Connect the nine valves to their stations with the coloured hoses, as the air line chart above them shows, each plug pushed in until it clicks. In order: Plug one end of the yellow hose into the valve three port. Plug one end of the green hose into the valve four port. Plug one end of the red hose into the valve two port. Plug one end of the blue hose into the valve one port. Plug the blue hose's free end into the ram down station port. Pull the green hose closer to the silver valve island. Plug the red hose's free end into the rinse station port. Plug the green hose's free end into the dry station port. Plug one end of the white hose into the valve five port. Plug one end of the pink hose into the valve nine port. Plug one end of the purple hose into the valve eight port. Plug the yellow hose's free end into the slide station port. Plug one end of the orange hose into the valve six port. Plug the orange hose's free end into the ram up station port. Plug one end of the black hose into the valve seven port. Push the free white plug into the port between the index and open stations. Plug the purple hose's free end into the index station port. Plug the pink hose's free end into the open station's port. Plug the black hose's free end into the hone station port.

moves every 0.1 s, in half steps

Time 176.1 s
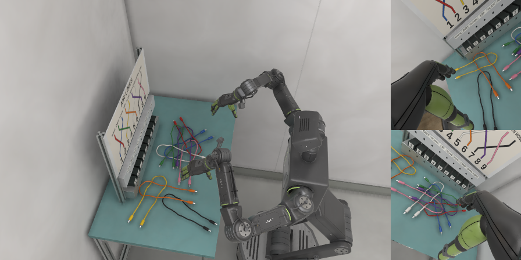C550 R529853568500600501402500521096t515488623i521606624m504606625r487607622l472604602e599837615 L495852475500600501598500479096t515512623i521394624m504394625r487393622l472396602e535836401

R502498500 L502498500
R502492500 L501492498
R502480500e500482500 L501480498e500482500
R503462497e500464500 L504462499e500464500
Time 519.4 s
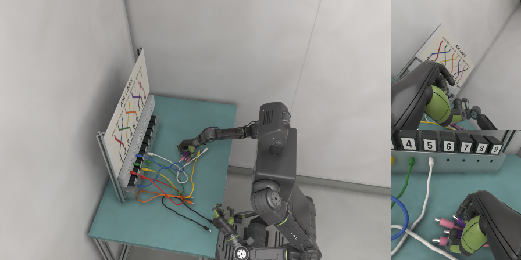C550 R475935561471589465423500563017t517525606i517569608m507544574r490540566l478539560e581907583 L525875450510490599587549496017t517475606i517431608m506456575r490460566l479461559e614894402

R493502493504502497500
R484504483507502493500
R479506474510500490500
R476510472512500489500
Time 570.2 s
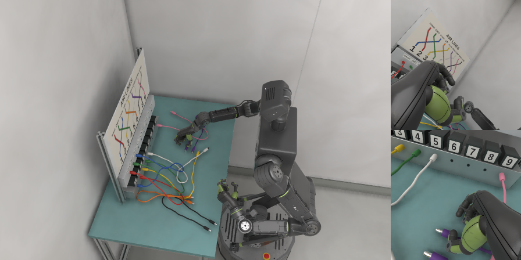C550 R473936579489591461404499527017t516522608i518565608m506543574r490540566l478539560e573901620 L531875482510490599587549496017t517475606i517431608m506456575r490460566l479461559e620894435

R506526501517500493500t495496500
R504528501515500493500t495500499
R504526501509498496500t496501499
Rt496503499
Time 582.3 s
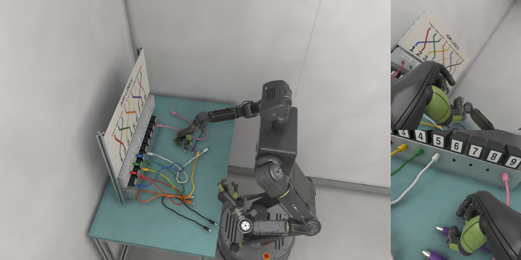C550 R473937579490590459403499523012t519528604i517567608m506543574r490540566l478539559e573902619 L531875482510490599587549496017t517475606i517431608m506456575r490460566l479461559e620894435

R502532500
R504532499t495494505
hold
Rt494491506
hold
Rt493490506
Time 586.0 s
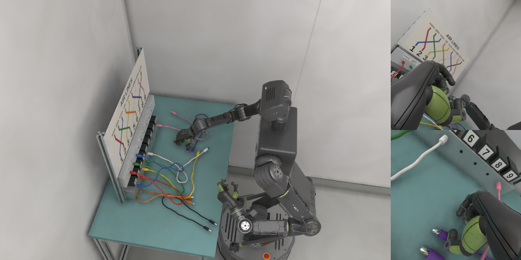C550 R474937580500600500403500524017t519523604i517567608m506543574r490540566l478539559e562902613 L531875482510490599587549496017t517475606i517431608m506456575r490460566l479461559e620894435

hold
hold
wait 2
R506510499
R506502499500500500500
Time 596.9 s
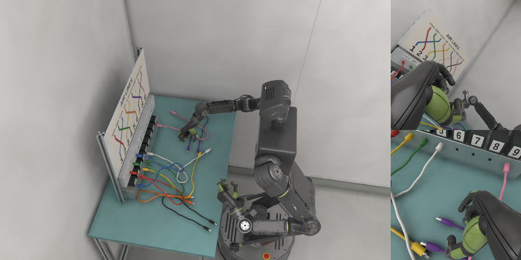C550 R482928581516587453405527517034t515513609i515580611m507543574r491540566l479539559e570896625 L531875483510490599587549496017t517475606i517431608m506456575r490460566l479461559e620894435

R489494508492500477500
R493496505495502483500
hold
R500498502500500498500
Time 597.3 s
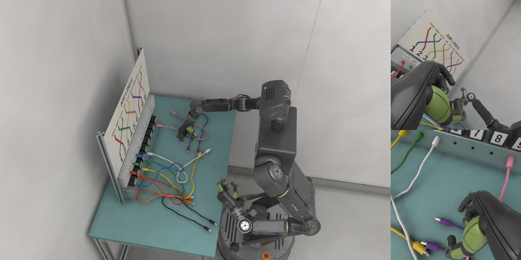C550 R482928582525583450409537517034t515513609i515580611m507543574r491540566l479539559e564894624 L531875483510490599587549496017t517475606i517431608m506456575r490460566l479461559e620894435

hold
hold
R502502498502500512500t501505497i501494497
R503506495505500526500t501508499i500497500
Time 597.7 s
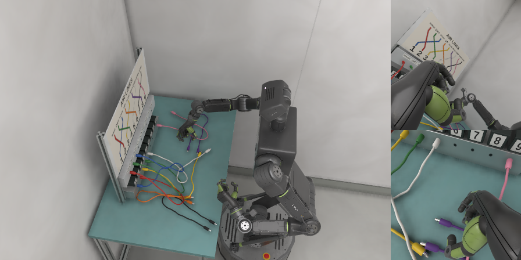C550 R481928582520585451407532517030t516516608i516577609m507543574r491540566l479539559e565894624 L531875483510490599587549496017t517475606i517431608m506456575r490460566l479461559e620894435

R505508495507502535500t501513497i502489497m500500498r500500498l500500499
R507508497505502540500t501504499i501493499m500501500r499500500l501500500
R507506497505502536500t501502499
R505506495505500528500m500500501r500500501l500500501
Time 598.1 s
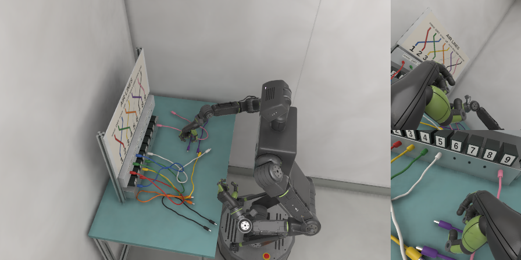C550 R482930581496589455402505518019t517523606i517569608m507544574r490540566l479539559e578898625 L531875483510490599587549496017t517475606i517431608m506456575r490460566l479461559e620894435

R501504496503500516500
Rt500502500
Rt500508497i501491496m500500499r500500499l500500499
R500500500500500500500t500502500i500499500m499500500r499500500l501500500
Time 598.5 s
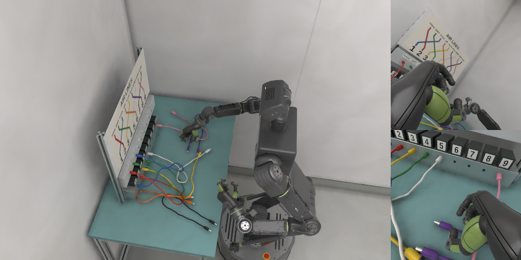C550 R482931581492589456402500518012t517527605i518565606m507543573r490540566l478539559e581899625 L531875483510490599587549496017t517475606i517431608m506456575r490460566l479461559e620894435

R500500500t500502500i500499500
R497506494502502500500t500501500i500499500l501500500
R496516489t500500501i500500501m500500501
R495524485504502499500t501503499i501495499m501500499r501500499l500500499
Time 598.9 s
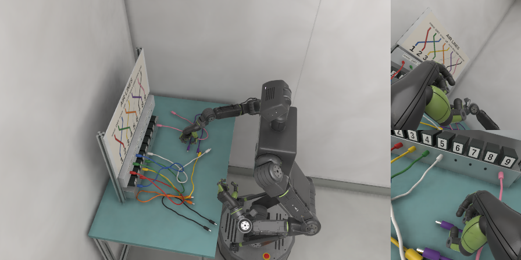C550 R481933579492590457402500519012t517528606i518566607m506543574r490540566l479539559e580900623 L531875483510490599587549496017t517475606i517431608m506456575r490460566l479461559e620894435

R493528485506502499500t500499501i500501501m500500501r501500500l500500501
R496530489504502499500l500500501
R497528494m500500501
R500522498
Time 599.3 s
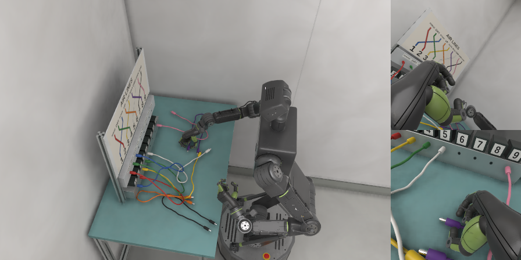C550 R481939577492591459402500520012t517527606i518566608m506543575r490540566l479539560e580903620 L531875482510490599587549496017t517475606i517431608m506456575r490460566l479461559e620894435

R500514500
R500508500
hold
hold
R500506500t500505500i500495500
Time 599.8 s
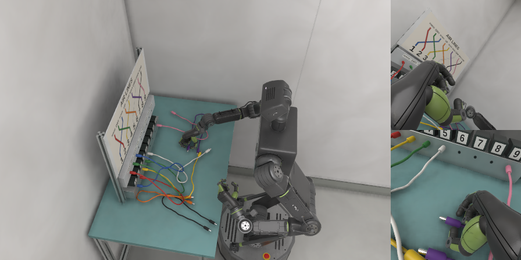C550 R481940577491591459402500520012t518527606i518566608m506543575r490540566l479539560e580903620 L531875482510490599587549496017t517475606i517431608m506456575r490460566l479461559e620894435

R500504500
R500502500
Ri500495500
R500500500
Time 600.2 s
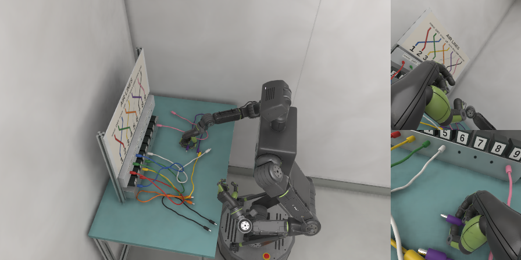C550 R480940577491591459402500520005t518532606i518561607m506543574r490540566l479539560e580903620 L531875482510490599587549496017t517475606i517431608m506456575r490460566l479461559e620894435

Rt499502500i500495500
Rt500502499i501496498m500500499l500500499
Rt501513493i502488492m500500497r500500498l500500497
Rt503522487i505480485r500500497
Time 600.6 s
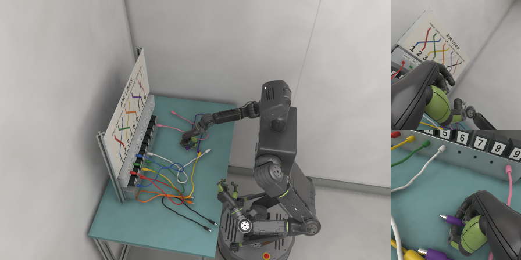C550 R481940577492591459402500520003t518533605i518558607m506543573r491540565l479539559e580903620 L531875482510490599587549496017t517475606i517431608m506456575r490460566l479461559e620894435

Rt502518490i504483489m500500497l501500497
Rt502515493i503485493m500500497r500500497l501501497
Rt501510496i502489496m500500497r500500497
R500492500i502489495m500500497l500500498
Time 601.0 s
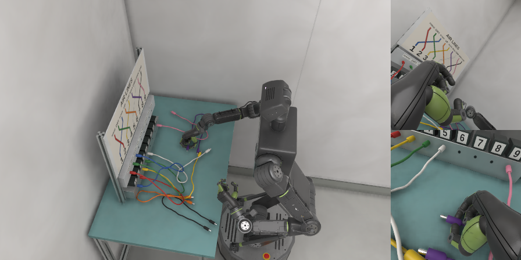C550 R481940577492591459402500520001t518534606i518558607m506543569r491540561l479540555e580903620 L531875482510490599587549496017t517475606i517431608m506456575r490460566l479461559e620894435

R500486500t501512494i502488493m500500497r499500497l500500498
R498474500t501511494i502489493m500500497l500500498
R500464500m500500497r500501497l500501498
R500454500m500500497r500501498l500501498
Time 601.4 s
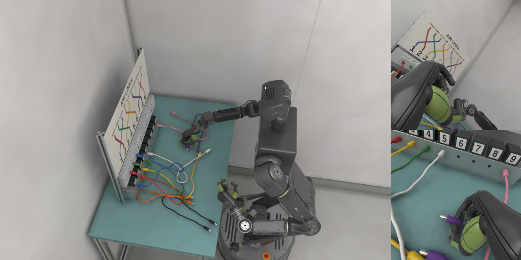C550 R481935577491591459402500520001t518534606i518558608m507543566r490540558l479540553e579902621 L531875483510490599587549496017t517475606i517431608m506456575r490460566l479461559e620894435

R500452500m500501498
R500458500
R500466500m500501499r500501499l500501499
R500480500
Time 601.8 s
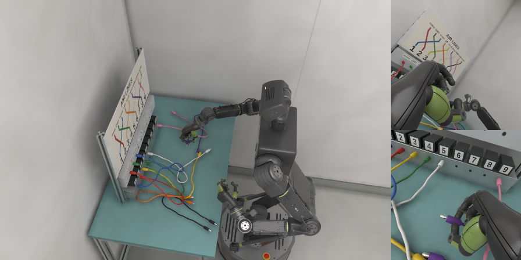C550 R481926577491591459402500520002t518534606i518558608m507544563r490541557l478541551e577900623 L531875482510490599587549496017t517475606i517431608m506456575r490460566l479461559e620894435

hold
Rr499502499
hold
B500501500
B500509500
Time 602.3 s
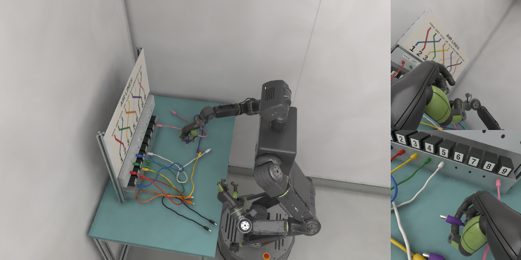C550 R481925577492591459402500520002t518534606i518558608m507544563r490543556l478542551e577900623 L531875482510490599587549496017t517475606i517431608m506456575r490460566l479461559e620894435

B500522501
B501536501
B501545501
B501548501
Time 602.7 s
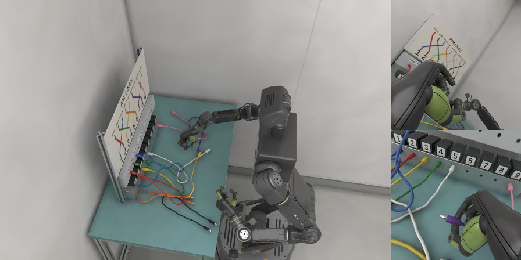C550 R478925564492591459402500520002t518534606i518558608m507544563r490543556l478542551e573900609 L528875469510490599587549496017t517475606i517431608m506456575r490460566l479461559e618894421

B501543502
B501532501
B500517500
hold
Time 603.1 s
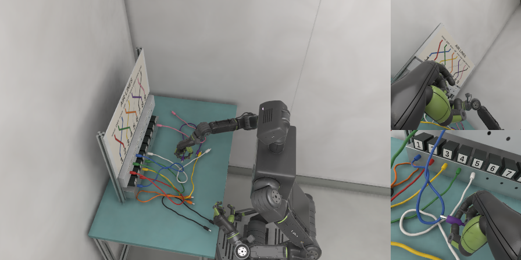C550 R474925548492591459402500520002t518534606i518558608m507544563r490543556l478542551e571900595 L525875453510490599587549497017t517475606i517431608m506456575r490460566l479461559e615894407

hold
hold
hold
hold
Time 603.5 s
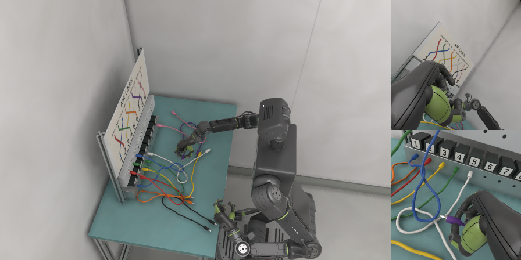C550 R475925550492591458402500520002t518534606i518558608m507544563r490543556l478542551e571900595 L526875456510490599587549496017t517475606i517431608m506456575r490460566l479461559e615894408

hold
hold
hold
R500498502
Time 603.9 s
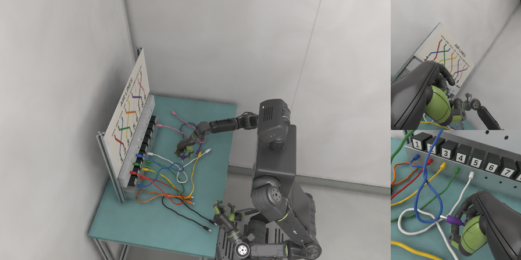C550 R475925549492591459402500520002t518534606i518558608m507544563r490543556l478542551e571900595 L525875455510490599587549496017t517475606i517431608m506456575r490460566l479461559e615894407

R503488504498502500500
R505476507496502499500
R508464511491502498500
R510456510489502498500
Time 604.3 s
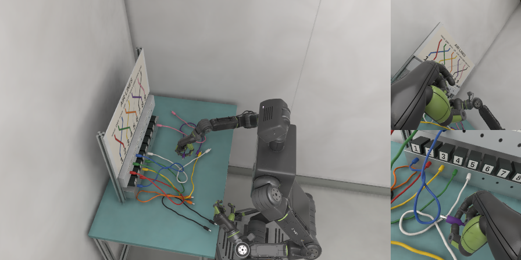C550 R476921551492589456402501521002t518534606i518558608m507544563r490543556l478542551e571899597 L525875455510490599587549496017t517475606i517431608m506456575r490460566l479461559e615894407

R511446516489504498500
R513438518489504498500
R516428519488504500500
R516422521488504500500
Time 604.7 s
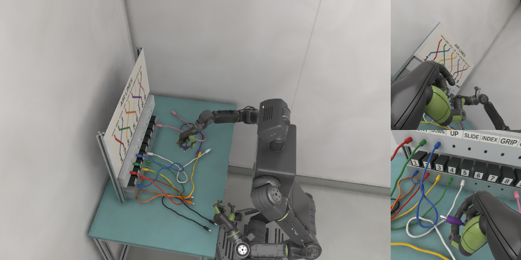C550 R478909554491586449403504524002t518534606i518558608m507544563r490543556l478542551e572894602 L525875455510490599587549496017t517475606i517431608m506456575r490460566l479461559e615894407

R518420523488504500500
R518416523488504500500t502512494i503487492m500501500
R520416521488504500500t501511495i502489493
R520414521490506502500
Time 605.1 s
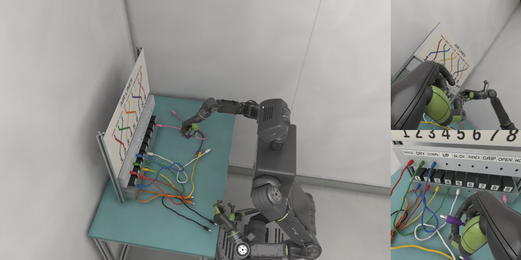C550 R482889559488580441404506527002t518534606i518558607m507545563r490543556l478542551e573888607 L526875455510490599587549496017t517475606i517431608m506456575r490460566l479461559e615894407

R520414521491506504500t502512494i503488493
R520414519491506504500t502511495
R520416519491506506500
R520414519491508506500
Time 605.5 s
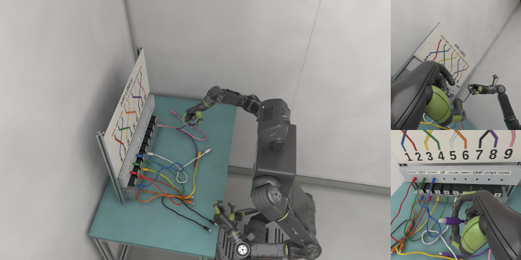C550 R486873563483576437405505531002t517534606i526556607m506545563r490543556l478542551e573881612 L526875455510490599587549496017t517475606i517431608m506456575r490460566l479461559e615894407

R520414519491510508500t504511494
R520414519492510510500
R518414519492510510500
R518416521492512510500e492474512
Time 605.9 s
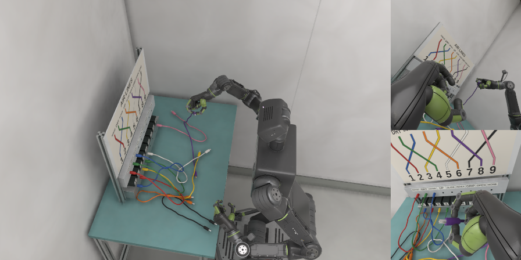C550 R490851568472569433408500539001t516534606i527556607m506545563r490543556l478542551e572875616 L526875455510490599587549496017t517475606i517431608m506456575r490460566l479461559e615894407

R518416521490512512500
R518418521488512512500t505511494i494489493
R518416521486514515500
R516416521487516517500t506512493i495489492
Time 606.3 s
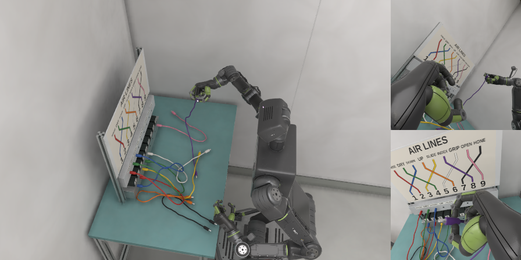C550 R494833573458560431413495549002t517534606i526556607m506545563r490543556l478542551e571869618 L526875455510490599587549496017t517475606i517431608m506456575r490460566l479461559e615894408

R516416521485516517500
R516416521483514517500
R515418524481514518500t503512494i502491495
R515418524479514520500t501514492i502488493e491480504
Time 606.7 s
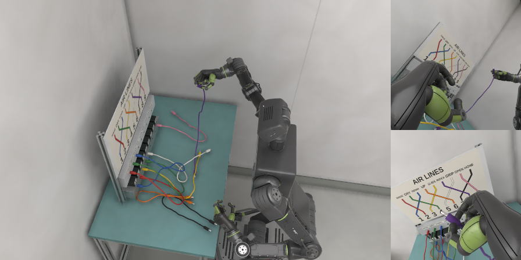C550 R497814578443544430420491559003t522534606i518557607m507545563r490543556l478542551e571863620 L526875455510490599587549496017t517475606i517431608m506456575r490460566l479461559e615894408

R515418524479512520500t501517490i503486491e486482503
R514422522479510520500t501519489i502482488
R512432520481510518500t502521487i498479484
R511438518483508515500t503523485i504478483
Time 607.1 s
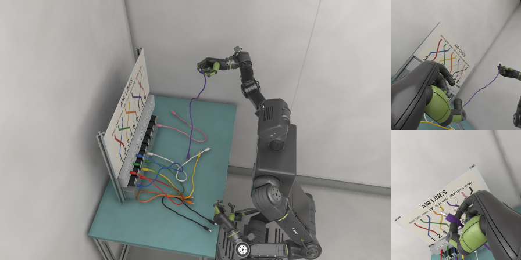C550 R500798583434527430426489566002t521535605i519557608m506545563r490543556l478542551e569859621 L526875455510490599587549496017t517475606i517431608m506456575r490460566l479461559e615894408

R509446515484506515500t502524485
R508456511486504513500
R506466509490504510500t501522486i505480485
R503474506493504507500t500518489i504483488m500500498r500501499l500500499
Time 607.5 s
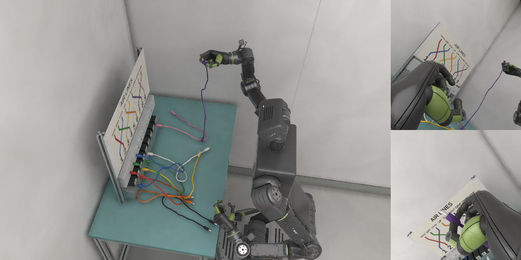C550 R502787587429512431430490571001t522535605i518557608m507545563r490543556l478542551e568857621 L526875455510490599587549496017t517475606i517431608m506456575r490460566l479461559e615894408

R500486502497502505500t500514493i503486492r500501498l500501499
Rt499510495i502490494
Rr500500499
Rm500500501r500500501l501499501
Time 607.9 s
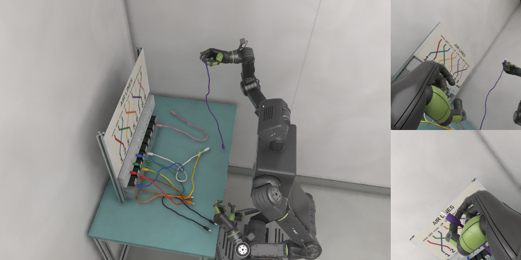C550 R502785588427508432431490572002t522535606i518558608m507545561r490544554l478543550e568856621 L526875455510490599587549496017t517475606i517431608m506456575r490460566l479461559e615894407

hold
hold
R497498494
hold
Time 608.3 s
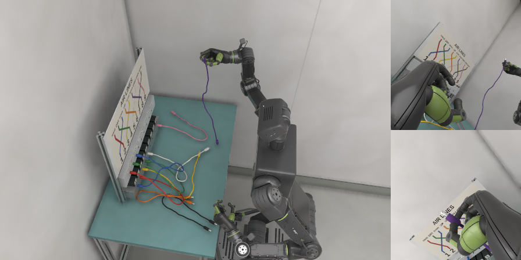C550 R502785587427508432431490572002t521535606i518558608m506545562r490544556l478542551e568856621 L526875455510490599587549496017t517475606i517431608m506456575r490460566l479461559e615894407

hold
hold
hold
Rt499510495i503489493
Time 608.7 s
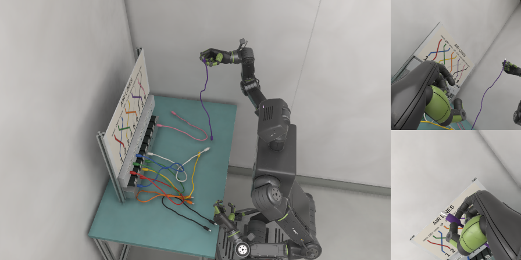C550 R502785587427508432431489572002t521535606i518558608m506545562r490544556l478542551e568856621 L526875455510490599587549496017t517475606i517431608m506456575r490460566l479461559e615894407

hold
hold
Ri498488492
hold
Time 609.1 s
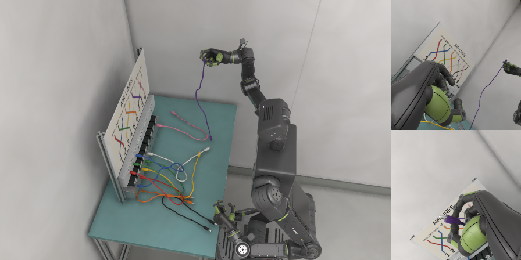C550 R502785587427508432431489572002t519534606i524557608m506545562r490544556l478542551e568856621 L526875455510490599587549496017t517475606i517431608m506456575r490460566l479461559e615894407

hold
hold
hold
hold
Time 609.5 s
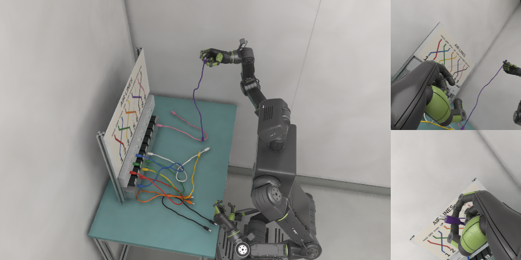C550 R502785587427508432431489572002t518534606i524557608m506545562r490544556l478542551e568856621 L526875455510490599587549496017t517475606i517431608m506456575r490460566l479461559e615894408

hold
hold
Rt503511494
hold
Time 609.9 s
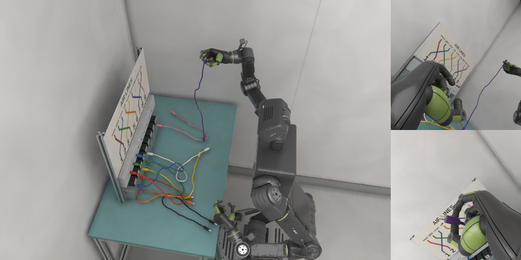C550 R502785587427508432431489572002t519534606i524557608m507545562r490544556l478542551e568856621 L526875455510490599587549496017t517475606i517431608m506456575r490460566l479461559e615894408

hold
hold
hold
hold
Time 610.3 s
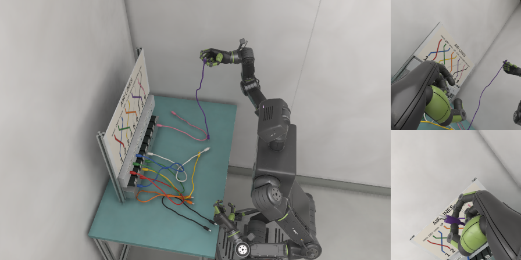C550 R502785587427508432431489572002t519534606i524557608m506545562r490544556l478542551e568856621 L526875455510490599587549496017t517475606i517431608m506456575r490460566l479461559e615894408

hold
hold
Rt504511494i497488492
hold
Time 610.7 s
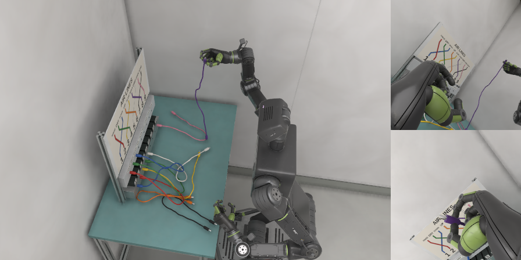C550 R502785587427508432431489572002t519534606i523557608m506545562r490544556l478542551e568856621 L526875455510490599587549496017t517475606i517431608m506456575r490460566l479461559e615894408

hold
Rt502511495i501489494
hold
Rt500511495i502490495
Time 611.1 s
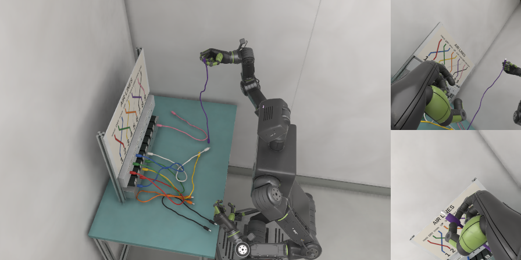C550 R502785587427508432431489572002t522534606i518557607m506545562r490544556l478542551e568856621 L526875455510490599587549496017t517475606i517431608m506456575r490460566l479461559e615894407

hold
hold
hold
hold
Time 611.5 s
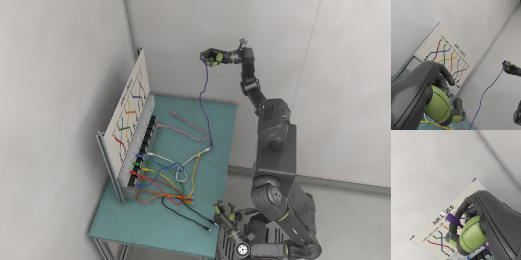C550 R502785587427508432431489572002t522534606i519558608m506545562r490544556l478542551e568856621 L526875455510490599587549496017t517475606i517431608m506456575r490460566l479461559e615894408

hold
hold
hold
hold
